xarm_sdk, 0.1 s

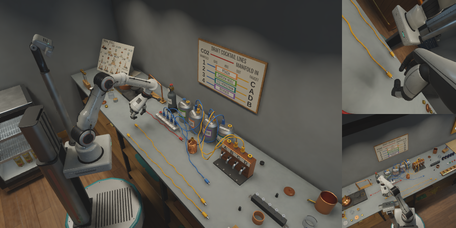R 414 330 899, -12 29 -95, -85 -53 -5, 18, tips 24 39 155, 24 95 156, 9 62 105, -14 57 94, -31 55 85. Base. Camera 430 -1166 2029, 13 78 -61, 98 -21 -6
arm.set_servo_cartesian([414.3, 330.0, 899.3, -176.8, 18.0, -56.8])
arm.set_gripper_position(111)
arm.move_thumb(24.3, 39.0, 154.6)
arm.move_index(24.4, 94.6, 156.2)
arm.move_middle(9.0, 61.6, 105.1)
arm.move_ring(-13.9, 57.1, 94.0)
arm.move_little(-30.6, 55.2, 84.8)
base.move(0.0, 0.0, 0.0)

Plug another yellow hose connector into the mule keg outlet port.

arm.set_servo_cartesian([388.4, 339.2, 880.2, -178.9, 24.2, -60.1])
arm.set_gripper_position(110)
arm.move_thumb(24.3, 39.1, 154.6)
arm.move_index(24.2, 95.0, 156.0)
arm.move_middle(9.0, 61.4, 105.4)
arm.move_little(-30.3, 55.1, 84.8)
base.move(0.1, -0.1, 0.0)
